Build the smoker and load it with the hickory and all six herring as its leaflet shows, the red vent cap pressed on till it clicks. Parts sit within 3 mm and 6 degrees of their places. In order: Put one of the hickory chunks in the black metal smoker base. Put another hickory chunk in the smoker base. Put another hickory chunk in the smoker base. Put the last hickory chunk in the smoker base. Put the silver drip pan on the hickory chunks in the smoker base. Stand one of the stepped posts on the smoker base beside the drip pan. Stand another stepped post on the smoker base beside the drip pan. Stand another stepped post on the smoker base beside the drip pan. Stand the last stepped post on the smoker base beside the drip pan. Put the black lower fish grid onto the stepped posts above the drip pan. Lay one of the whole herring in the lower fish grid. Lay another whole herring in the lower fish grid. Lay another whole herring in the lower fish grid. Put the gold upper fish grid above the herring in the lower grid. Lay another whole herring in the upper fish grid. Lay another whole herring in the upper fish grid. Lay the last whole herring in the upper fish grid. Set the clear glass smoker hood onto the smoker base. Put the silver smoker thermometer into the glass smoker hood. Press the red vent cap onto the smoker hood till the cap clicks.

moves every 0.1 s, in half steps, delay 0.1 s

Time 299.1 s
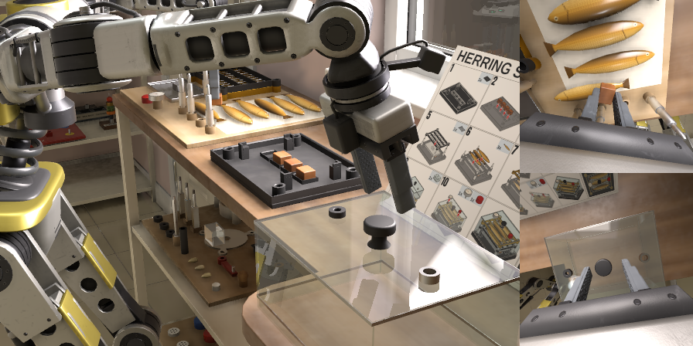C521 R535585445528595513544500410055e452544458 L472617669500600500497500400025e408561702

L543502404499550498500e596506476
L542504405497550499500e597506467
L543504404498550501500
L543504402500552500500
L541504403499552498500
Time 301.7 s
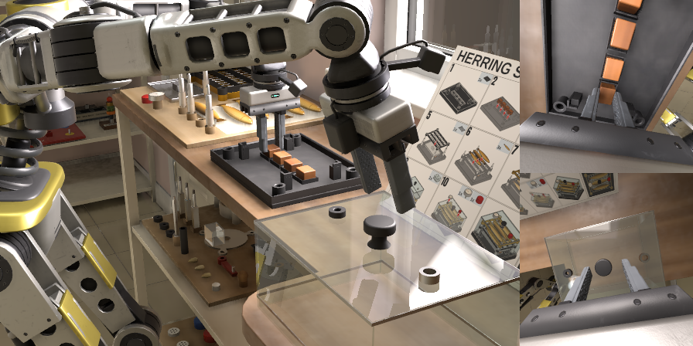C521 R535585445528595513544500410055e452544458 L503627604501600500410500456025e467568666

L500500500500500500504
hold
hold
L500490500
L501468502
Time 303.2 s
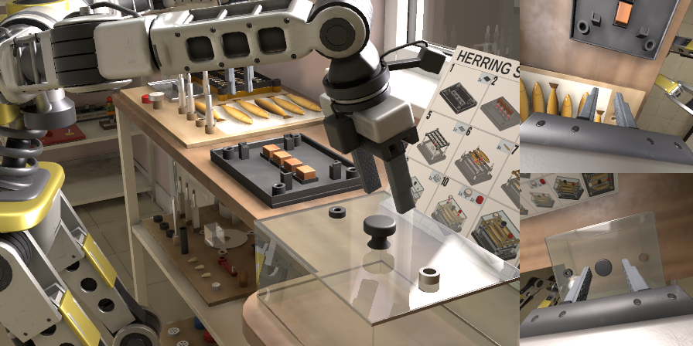C521 R535585445528595514544500410055e452544458 L485606640502600495410500456029e438560694

L455486601496498497500
L455486601496498500500
L455488601496500500500
L455488601497500499500
L455486601497500499500
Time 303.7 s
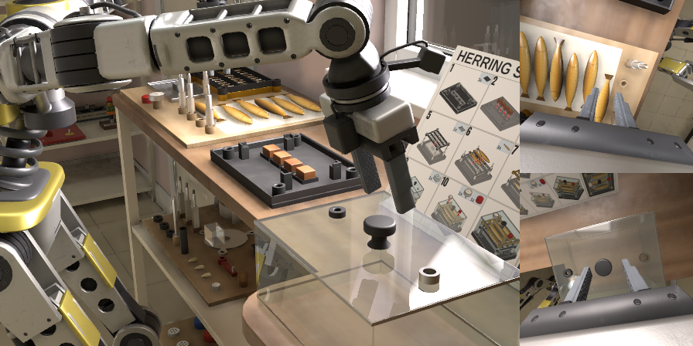C521 R535585445527595514544500410055e452544458 L473602667505599491410500456029e408560702

L455486601495500498500
L456488603e428502494
L455490601497498499500e440506492
L455492601497498499500e449506492
L456494603496500497500e459504489
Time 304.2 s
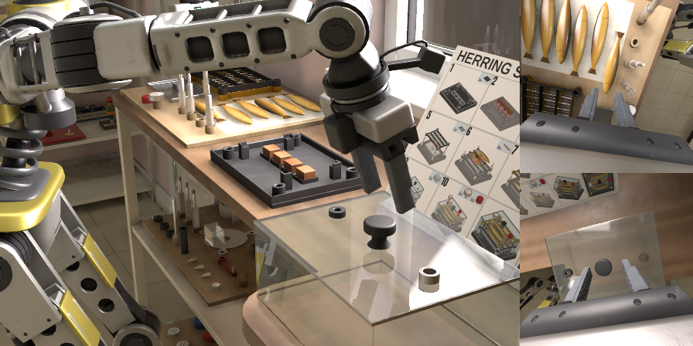C521 R535585445528595514544500410055e452544458 L460599694507599487411500455029e387560700

L456502603496500497500e469502491
L455510601497500499500e477502494
L456522599497500499500e487498496
L458538595497500499500e490498498
L465556581497500499500e496500500
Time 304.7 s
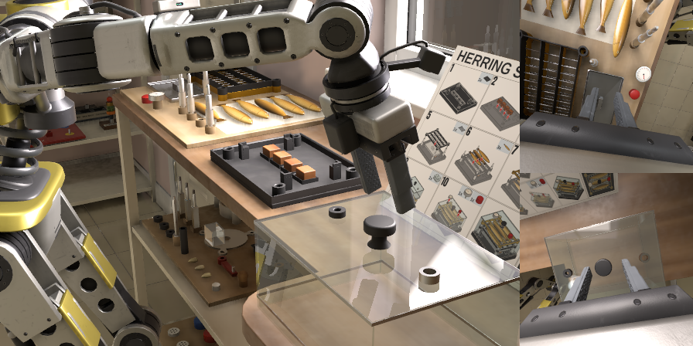C521 R535585445527595514544500410055e452544458 L447601721509598483411500455029e379560698

L473572563e501502502
L484574539500500500500e504504503
L492562520e504504503
L497540508
L501518502
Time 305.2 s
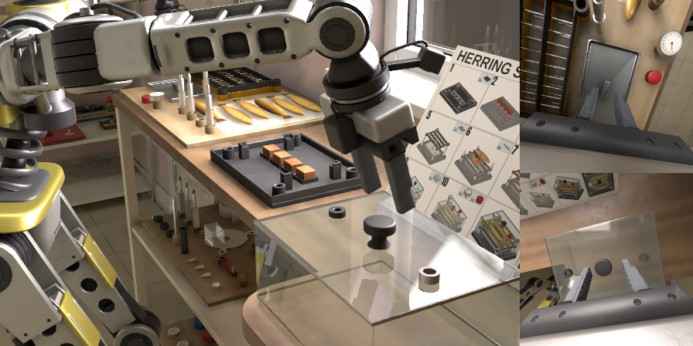C521 R535585445528595513544500410055e452544458 L441618733509598481411499455029e380561698

L502504499
hold
hold
L499514498
L499528498499498498500
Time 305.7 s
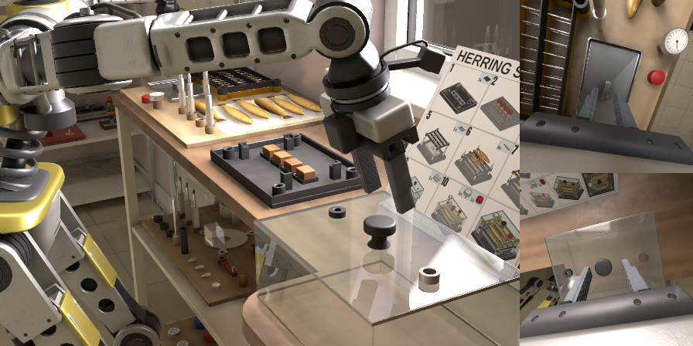C521 R535585445528595513544500410055e452544458 L441620733509598482411500455029e380561698

L499532498
L498528501
L500522500
L500516500
L500508500
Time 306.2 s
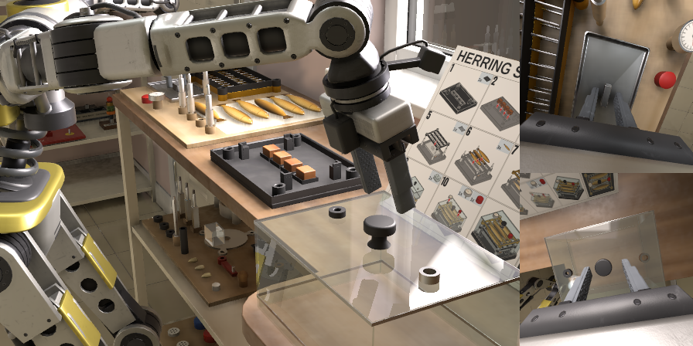C521 R535585445528595513544500410055e452544458 L441627732510598481411500454029e380561699

L500504500
hold
hold
L500500500500500500471
hold
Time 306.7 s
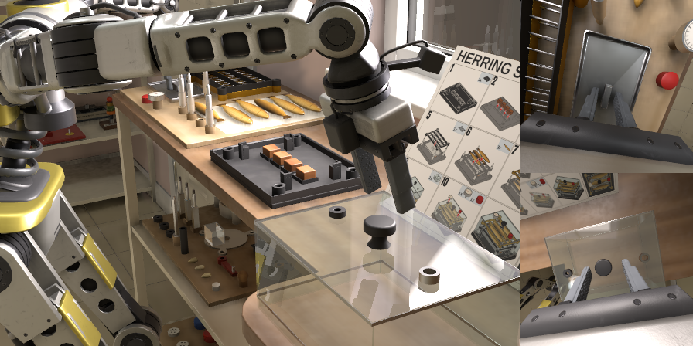C521 R535585445528595513544500410055e452544458 L441628732510598481411500454029e380561699

hold
hold
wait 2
L500480500
L500454500
L500426500e490498498
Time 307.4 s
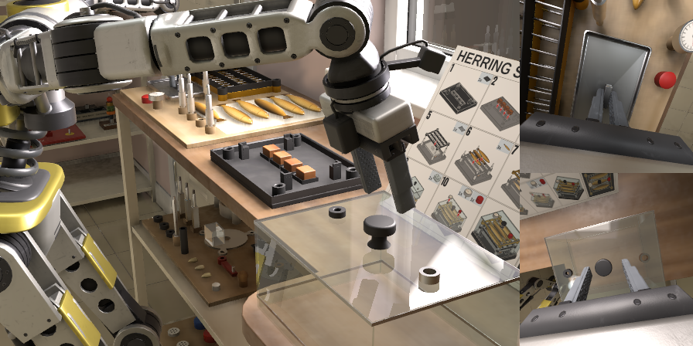C521 R535585445527595513544500410055e452544458 L441625733510598481411500454011e380561699

L500404500e495500498
L500392500e504500503
L503390496
L515402477
L530422453e517486503
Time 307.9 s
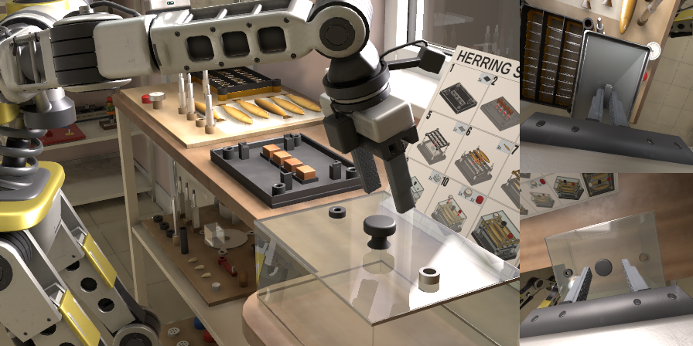C521 R535585445527595513544500410055e452544458 L441599732510598481411501454011e380560698

L547458429500502500500e513488503
L557492413
L560512407
L562514406
L561514404
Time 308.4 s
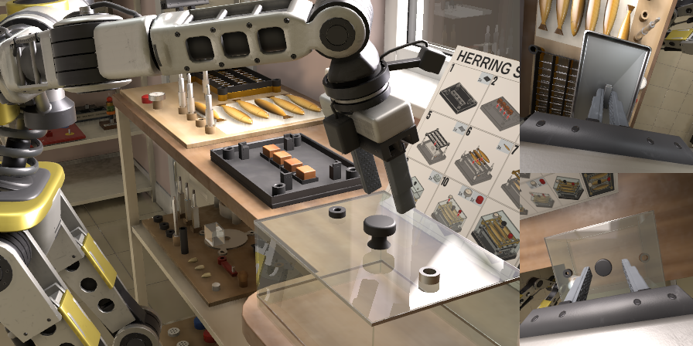C521 R535585445528595513544500410055e452544458 L455593712510598482411500455011e383558699

L561514404
L562514406
L562512406500502500500
L562512406
L562512406
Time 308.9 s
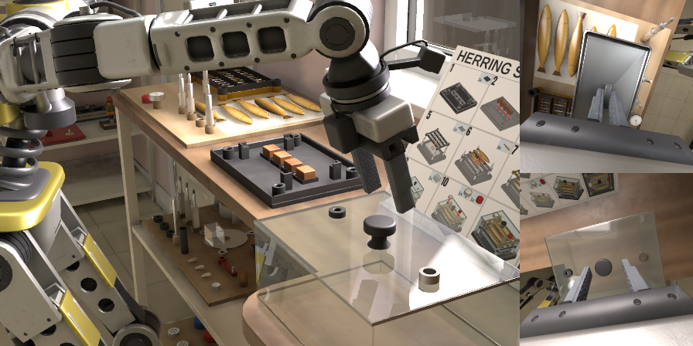C521 R535585445528595513544500410055e452544458 L473597687509598482411500455011e395558702

L560514405
L557514404
L549512401e580504489
L542512396e580502485
L535512395e576502482
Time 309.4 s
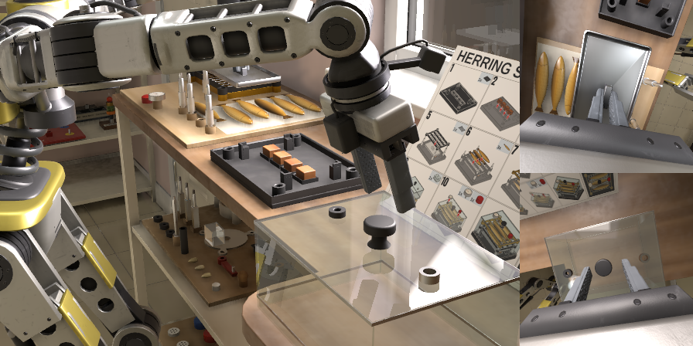C521 R535585445527595513544500410055e452543458 L488601661509598482411500455011e417561701

L531514393e579506474
L529512393e581506466
L528512392e581506461
L529512393
L531512393
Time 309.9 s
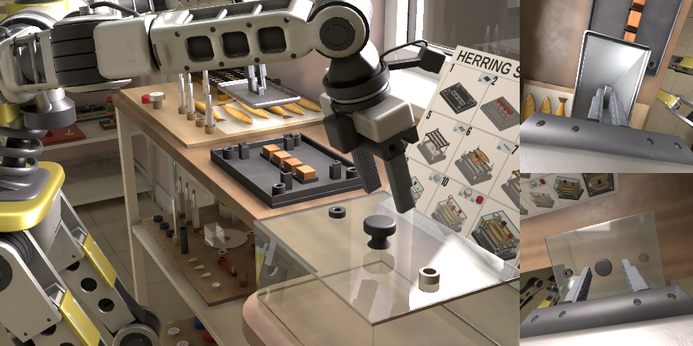C521 R535585445528595513544500410055e452544458 L497605632509598482411500455011e439562694

L530512391498502501500
L528514392
L529512393
L530514395
L526522402
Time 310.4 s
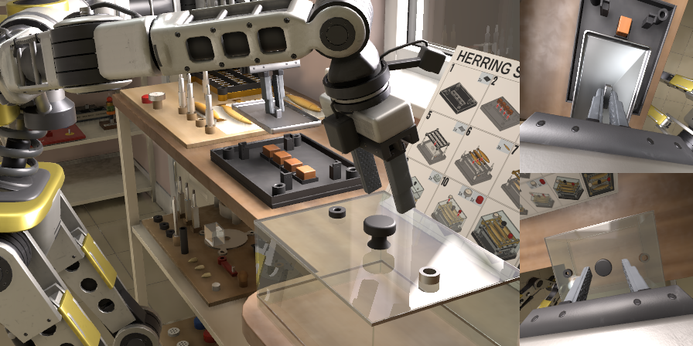C521 R535585445528595513544500410055e452544458 L506609604508598481410499456011e460564676

L522532415
L514538444
L507540474
L504526494
hold
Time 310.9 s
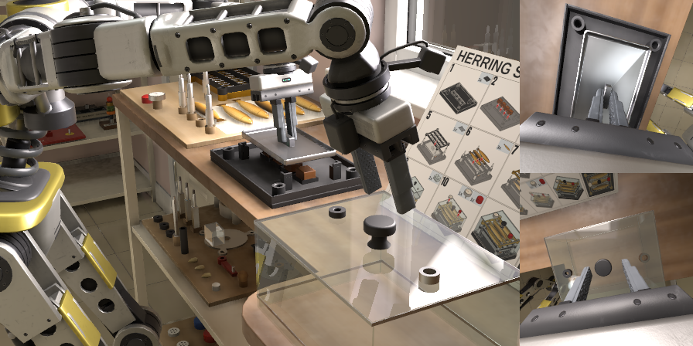C521 R535585445528595513544500410055e452544458 L510618588509598481410499456011e470568661

hold
hold
hold
L504502498499500494500
L504504496499500489500
L503506496
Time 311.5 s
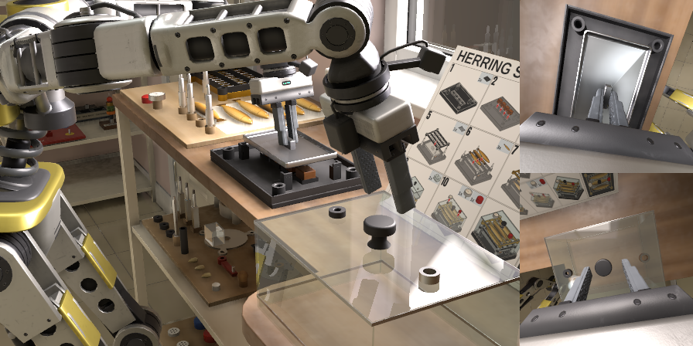C521 R535585445527595513544500410055e452544458 L511619587512597481410502456011e470569661

L500506500
L498504505
L496502509503500501500
L494502505
L492502497503500501500
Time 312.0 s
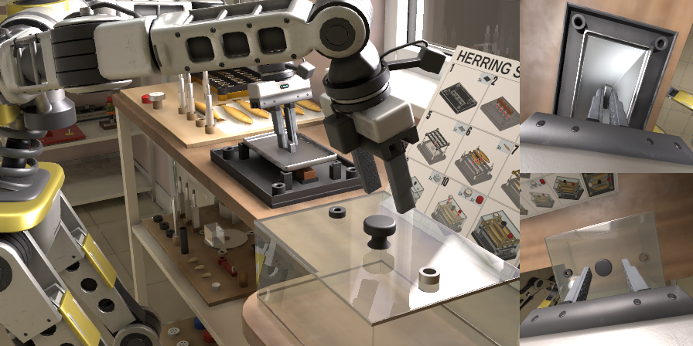C521 R535585445527595513544500410055e452544458 L511620588513597482410504456011e469569662

L495502494500500504500
L499502494498500505500
L501506497498500505500
L501508502
L501506502
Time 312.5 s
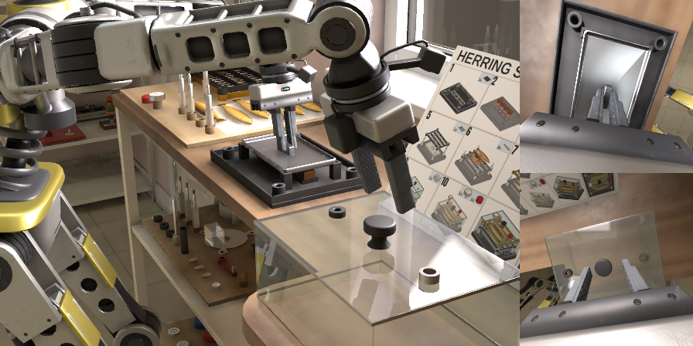C521 R535585445527595513544500410055e452544458 L510622587510598482410501456011e470570661

hold
hold
L501502502500500500510
hold
hold
